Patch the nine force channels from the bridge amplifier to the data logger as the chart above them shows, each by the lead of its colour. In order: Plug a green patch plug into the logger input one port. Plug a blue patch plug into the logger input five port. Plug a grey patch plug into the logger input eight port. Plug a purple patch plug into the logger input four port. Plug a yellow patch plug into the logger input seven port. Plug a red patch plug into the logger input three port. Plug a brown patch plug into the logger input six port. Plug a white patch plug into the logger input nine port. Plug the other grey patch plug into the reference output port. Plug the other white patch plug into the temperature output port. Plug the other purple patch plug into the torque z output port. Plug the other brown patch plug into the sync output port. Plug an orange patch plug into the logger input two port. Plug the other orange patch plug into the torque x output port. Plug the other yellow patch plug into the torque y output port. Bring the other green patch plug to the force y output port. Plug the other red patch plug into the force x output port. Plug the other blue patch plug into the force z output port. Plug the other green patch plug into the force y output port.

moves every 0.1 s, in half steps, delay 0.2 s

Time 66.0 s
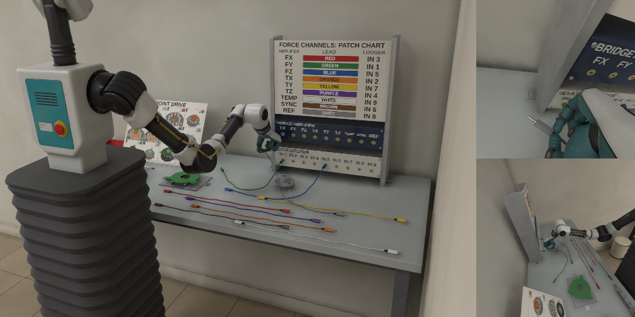C521 R523655659478596516583510555000t517537606i519553608m507545563r489543556l478542551e463626578

R511508491500542500500m500500502r500499501l500499501
R511506491502542498500
R509508489502540496500r500499501
R509508489504540496500
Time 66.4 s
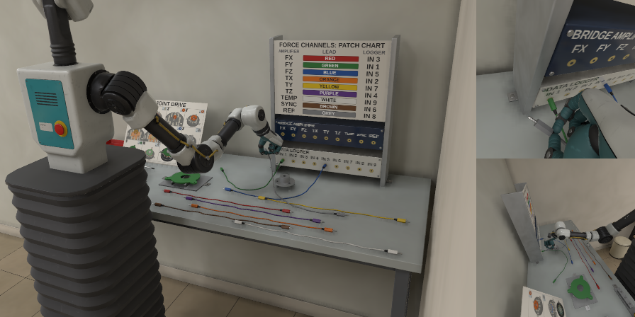C521 R526657658482596521594511532000t518537606i519553608m507545564r490543557l478542552e461627580

R509510489504542496500
R509510487506542495500
R507508489505540493500
R509510487507540493500
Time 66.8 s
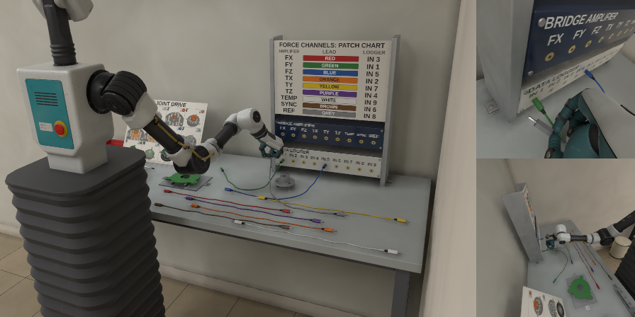C521 R529660656491596527600508505000t518537606i519553608m507545564r490542557l478541552e458628581

R509510487507540491500
R509510485509540491500
R507510485509538489500
R509512485509534489500
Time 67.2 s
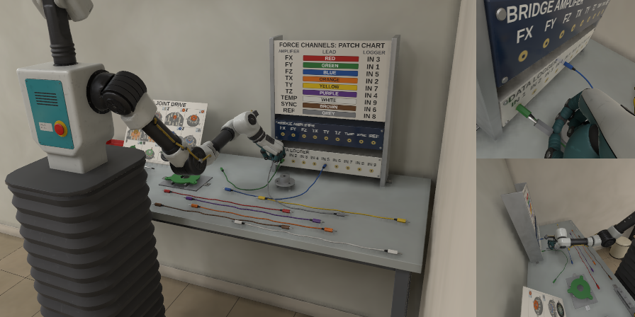C521 R532662654503595532597504478000t518537606i519553608m507545564r490542557l478541552e455630582

R513512487507528491500
R521510488505520493500
R519504490
R512500495
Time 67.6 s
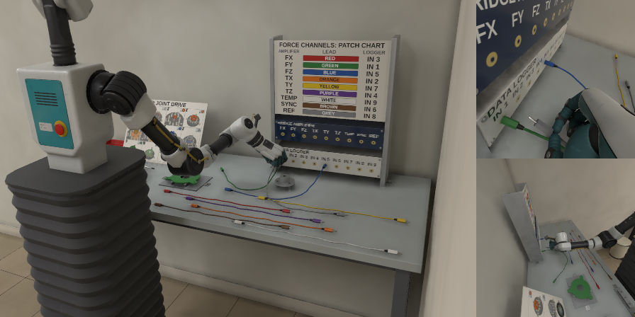C521 R535665652516592536591500458000t518537606i519553608m507545564r490542557l478541552e453630583

hold
hold
R496496498
hold
B500496500
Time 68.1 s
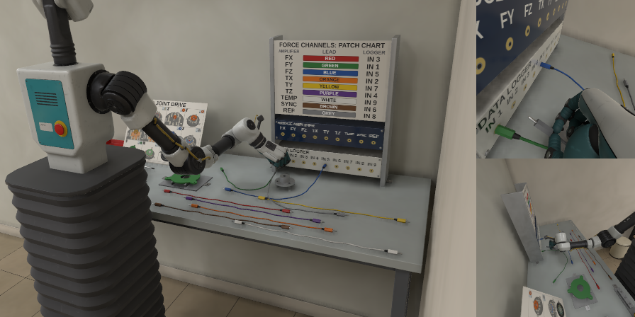C521 R537666651518592536590499456000t518537606i519553608m507545564r490542557l478541552e454629583

B500490500
B500482500
B500475500
B499467500
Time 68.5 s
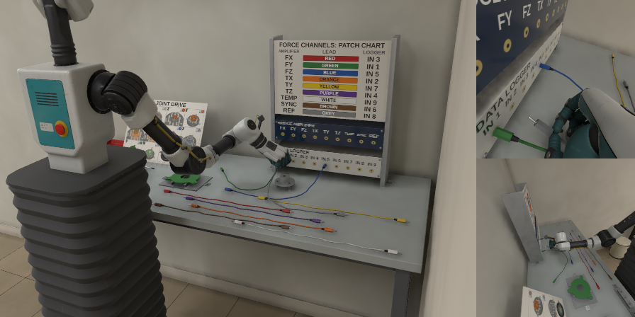C521 R539666650518592536590499456000t518537606i519553608m507545564r490542557l478541552e456629582

B499462500
B499456500
B500453500
B499451500
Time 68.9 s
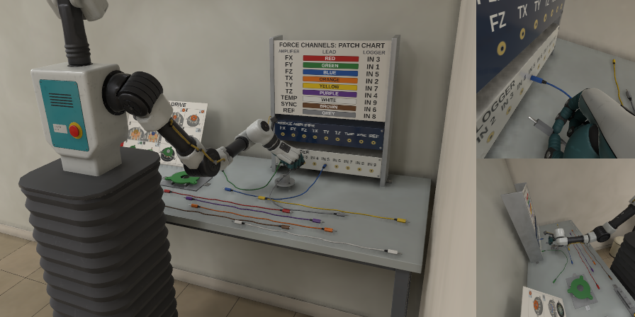C521 R552666644518592536590499456000t518537606i519553608m507545564r490542557l478541552e467629577

B499448500
B499447500
B500447500
B499449499
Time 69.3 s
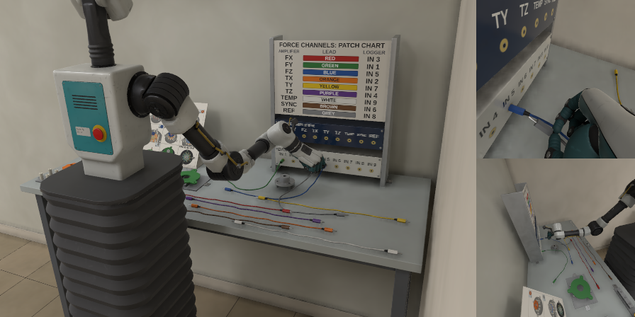C521 R572666635518592536590499456000t518537606i519553608m507545564r490542557l478541552e486629568

B499450499
B499455500
B500459500
B500465500
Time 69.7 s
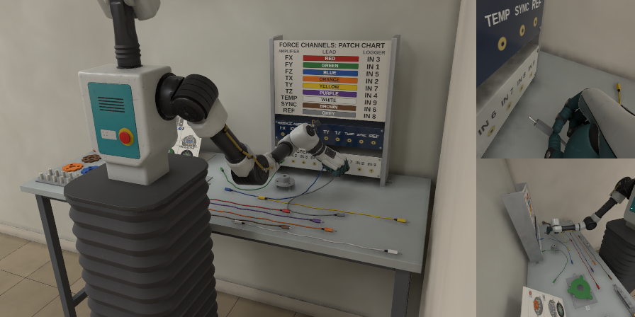C521 R591666625518592536590499455000t518537606i519553608m507545564r490542557l478541552e506630558

B500472500
B500479500
B500486500
B500493500
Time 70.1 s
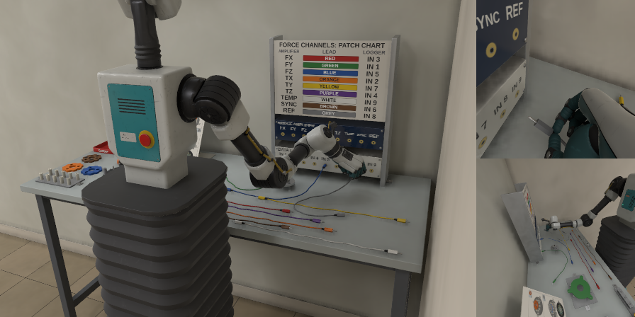C521 R605666619518592536590500455000t518537606i519553608m507545564r490542557l478541552e521630551

hold
hold
hold
hold
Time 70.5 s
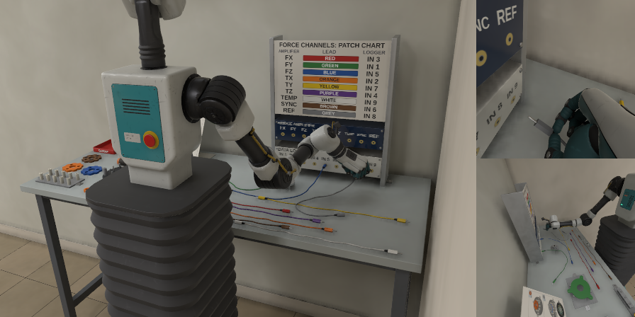C521 R606666618518592536590499455000t518537606i519553608m507545564r490542557l478541552e523630550

hold
R500504502
R499510508
R499518514
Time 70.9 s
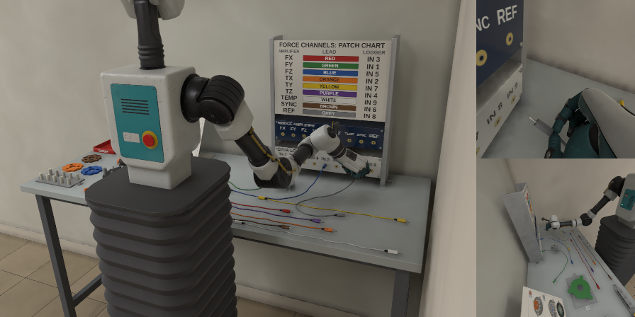C521 R607667618518592536590499455000t518537606i519553608m507545564r490542557l478541552e523629551

R501520516502500500500
R506524520
R508522523
R508518521
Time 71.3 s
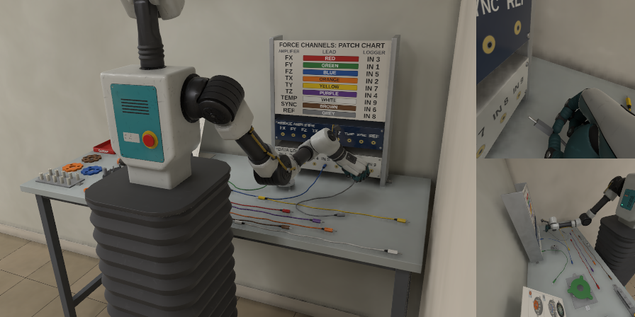C521 R607671622518591536590500455000t518537606i519553608m507545564r490542557l478541552e523627554

R506508518
R503502510
hold
hold
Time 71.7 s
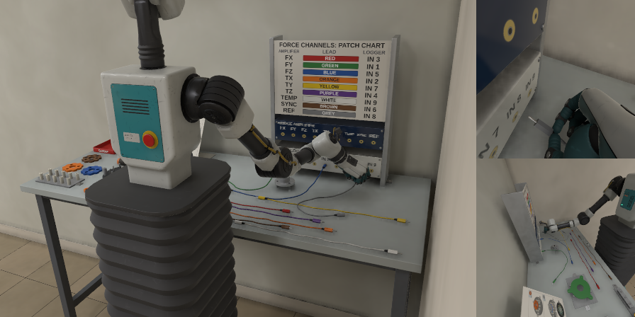C521 R609674626518591536590500455000t518537606i519553608m507545564r490542557l478541552e524624559

hold
hold
hold
R498494496
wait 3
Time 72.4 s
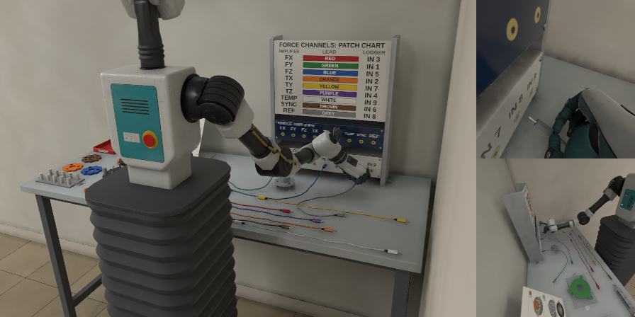C521 R609674626518591536590500456000t518537606i519553608m507545564r490542557l478541552e524624558

R501496508500492500500
R501496516500484500500
R504496518500486500500
R501496512
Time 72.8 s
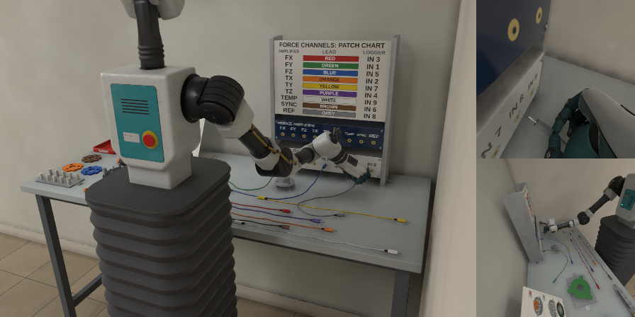C521 R609674626517591537591500458000t518537606i519553608m507545564r490542557l478541552e525623558

R501496508
R499496506502500500500
R498490502
R496484498504500498500
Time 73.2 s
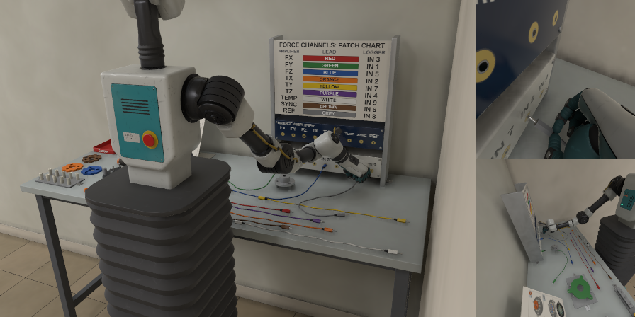C521 R610675629515591537593500462000t518537606i519553608m507545564r490542557l478541552e526622560

R498482496506500497500t500504498
R498482496508500497500
R498482498508500497500
R496484500506500497500
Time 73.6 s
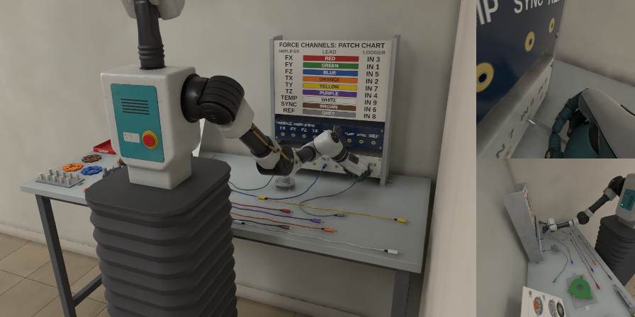C521 R610673629516590540593500462000t517537606i519553608m507545564r490542557l478541552e525623559

R496484500506500497500
R498484500506500497500t501505498i501495497
R498490502i501494496r500501499
R498494504i501495497m500500499
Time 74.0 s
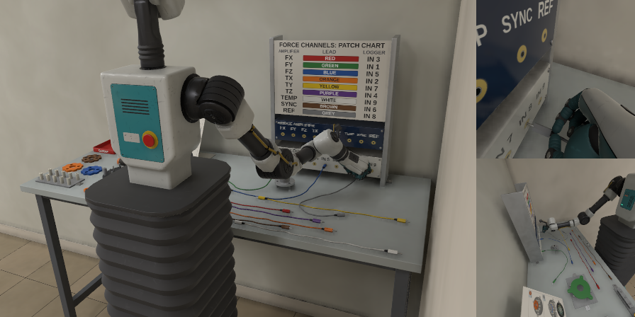C521 R610670629517588544593500462000t517537606i519553609m507545564r490542557l478541552e525625557

R498498504t501506497i501494496l501501499
R499496506
Rt501507497i501493496
Rt502508496i502492495m500500499r500500499
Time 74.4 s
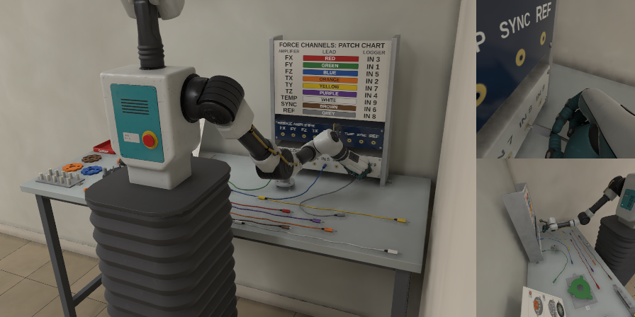C521 R610670629518588545593500462000t517537606i519553608m507545564r490543557l478542551e525625557

hold
R498496504
hold
Rt500509495
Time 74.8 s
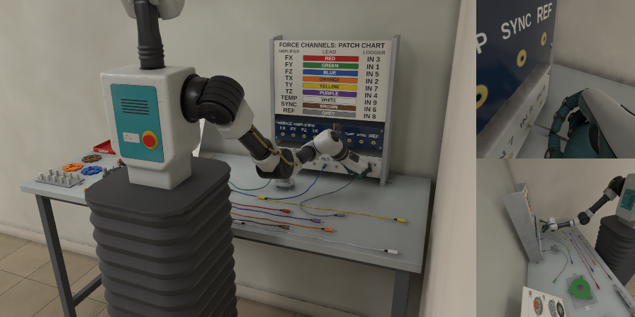C521 R611670629518588545593500462000t518536607i521553608m507545563r490543556l478542551e525624557

R496496504
R497496508
R497496514
R500494520
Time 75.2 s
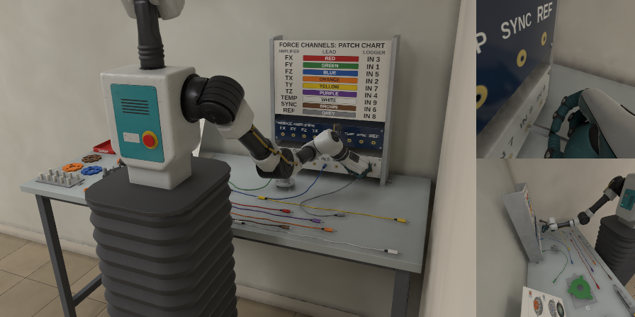C521 R611670629518588545592500462000t518536607i522553608m507545563r490543556l478542551e525624557

R500494524
R503494528
R503496528
hold
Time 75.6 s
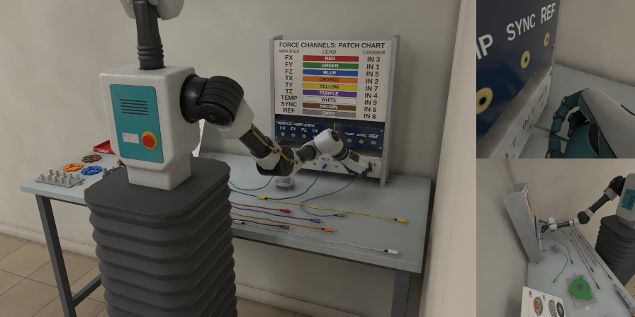C521 R611670630518588544592500462000t517536607i521552606m507545563r490543556l478542551e526623559

hold
Rt503506498i499497499
R500502500500500500500t503503500i499500501m500500501r500500501l500499501
Rm500499503r500499502l500499502
